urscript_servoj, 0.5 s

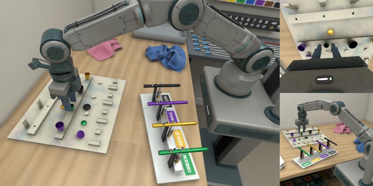R joints -21 58 5 53 -4 69 24, 692 264 859, 1 0 -100, 1 -100 0, 34. Torso joints 453. Base. Camera 441 654 1341, 3 -72 -70, -99 -13 9
servoj([-0.3588, 1.0134, 0.0859, 0.9235, -0.0778, 1.1999, 0.4171])
rq_move(176)
set_torso([0.453])
set_base([0.000, 0.000, 0.0000])

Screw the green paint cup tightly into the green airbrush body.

servoj([-0.3583, 1.0318, 0.0844, 0.9338, -0.0784, 1.1702, 0.4169])
set_base([0.000, 0.000, -0.0004])
